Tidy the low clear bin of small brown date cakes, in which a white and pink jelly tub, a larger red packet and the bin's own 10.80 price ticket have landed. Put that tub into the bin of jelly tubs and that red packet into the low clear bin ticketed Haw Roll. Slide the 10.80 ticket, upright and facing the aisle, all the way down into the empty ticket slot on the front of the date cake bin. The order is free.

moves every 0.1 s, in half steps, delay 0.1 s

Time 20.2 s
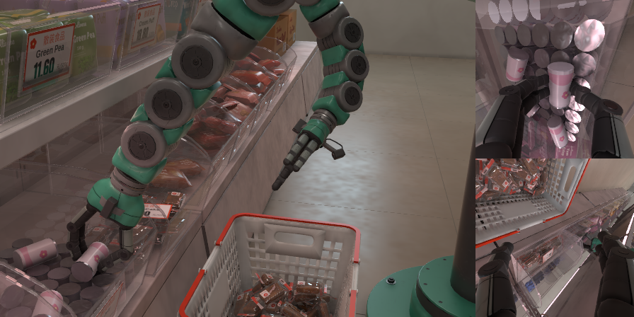C519 R529610542444556439516435426126t500425645i512574646m488574647e542514595 L441617463452587505585548477028t500531646i512485647m488486647e512506455

hold
L500500500
hold
hold
hold
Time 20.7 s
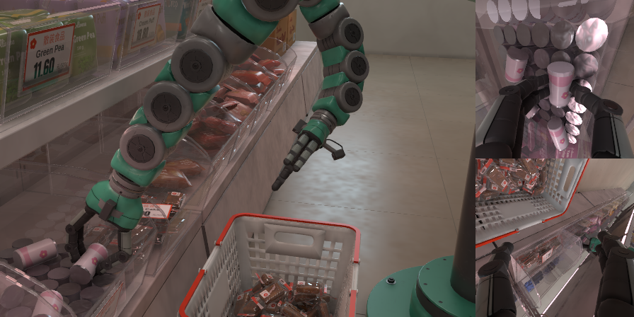C519 R528610542444555439516435426126t500425645i512574646m488574647e542515595 L440618463452587505585548477028t500530646i512485647m488486647e512506455

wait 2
Lt500493498i500503498m500503498
Lt500497499i500494500m500494499
L500498500t500502500i500485500m500484500
Lt500504500i500484500m500483500
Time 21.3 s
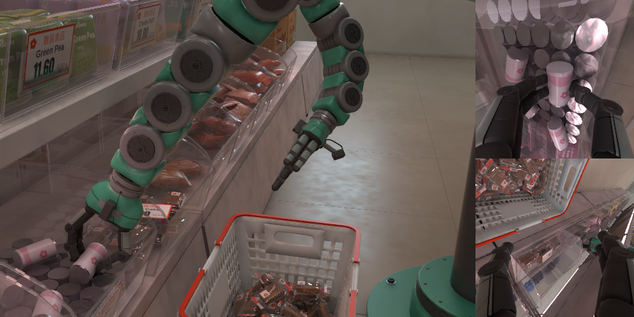C519 R528610542444555439516435426126t500425645i512574646m488574647e542514595 L440618463452587505585548477031t500530646i512481647m488483647e512506455

L500496500i500487500m500486500
Li500493500
L500498500i500498500m500497500
L500496500
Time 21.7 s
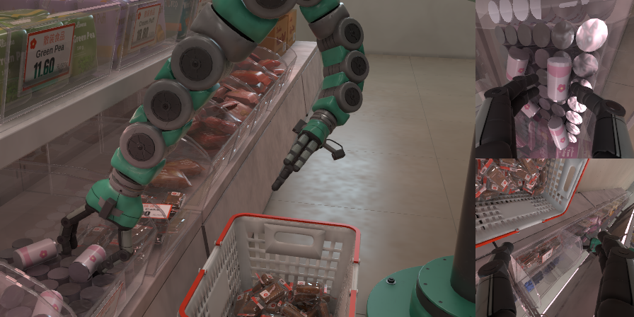C519 R528610542444555439516435426126t500425645i512574646m488574647e542514595 L440617463452587505585548477050t500534646i512467647m488467647e512505455

L504490500
L508484498
L516472495
L522460495
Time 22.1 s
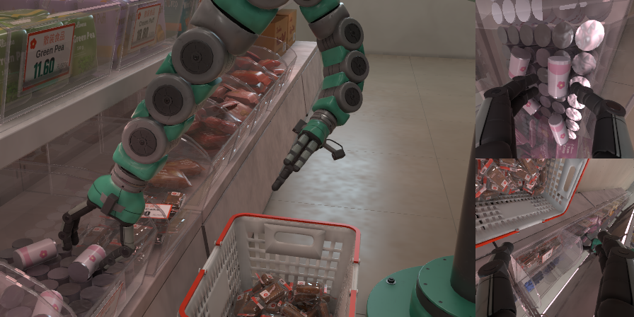C519 R528610542444555439516435426126t500425645i512574646m488574647e542515595 L442614463451587505585548477050t500534646i512467647m488467647e511502455

L530452497500500500500
L538446496502500502500t500497500i500503500m500503500
L552446502504500502500t500495500i500506500m500506500
L562446507506500506500t500495500
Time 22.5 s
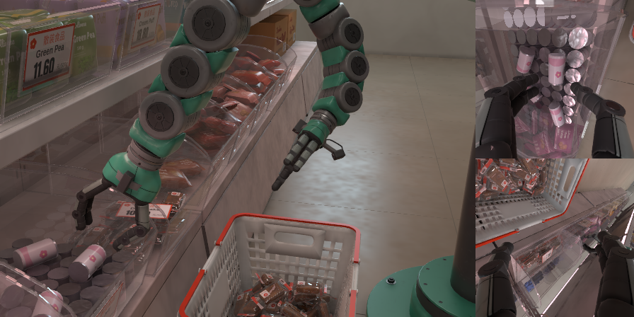C519 R528610542444555439517435426126t500425645i512574646m488574647e542515595 L450601462449586506584550478046t500532646i512469647m488469647e512484457

L577456519508500508500t500495500i500506500m500506500
L585464529510496508500t500495500i500505500m500505500
L582470547512490510500t500496499i500503499m500503499
L571480567512482508500t500498500i500502500m500502500e528484603
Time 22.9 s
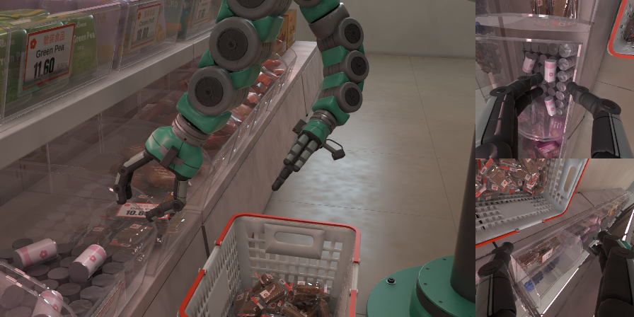C519 R528610542444555439517435426126t500425645i512574646m488574647e542515595 L467593469443582509581557485034t500526646i512475647m488475647e518473466

L553488582510474506500t500497499i500503499m500503499
L542498590508468504500t500499500i500501500m500501500
L534502597506464504500e527510665
L530502597506462504500
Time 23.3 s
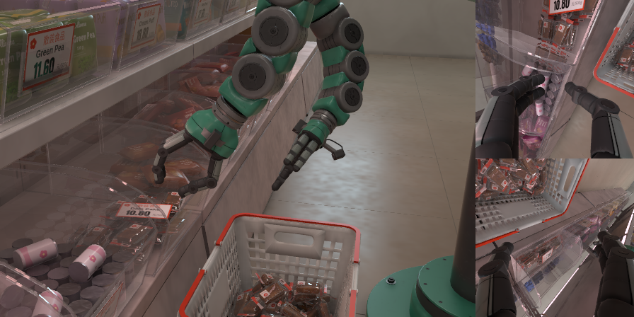C519 R528610542444555439516435426126t500425645i512574646m488574647e542515595 L476591484440580503580560504030t500524645i512477646m488477646e521473489

L520504599508462504500
L512508596508460502500
L504512592508458502500
L495514586508458504500
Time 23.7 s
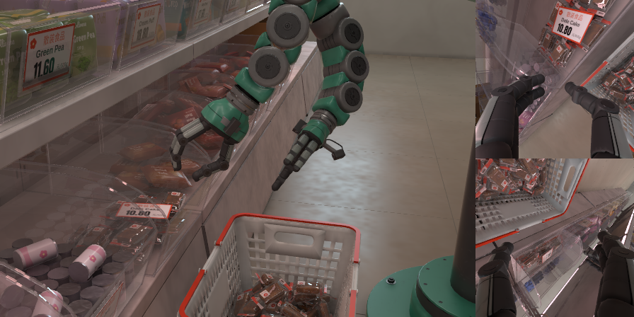C519 R528610542444555439516435426126t500425645i512574646m488574647e542514595 L480592504439578490573561530031t500525645i512477646m488477646e527475521

L493516582508458504500
L491518576506458502500
L487516577508460502500
L489518573508460502500
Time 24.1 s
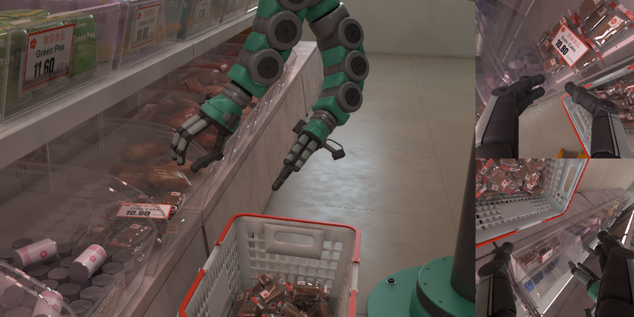C519 R528610542444556439516435426126t500425645i512574646m488574647e542514595 L478596524444578474556560557031t500525645i512477646m488477646e526479544

L489516571506462504500
L491512562506466504500
L490508548506474504500
L495508532504482502500
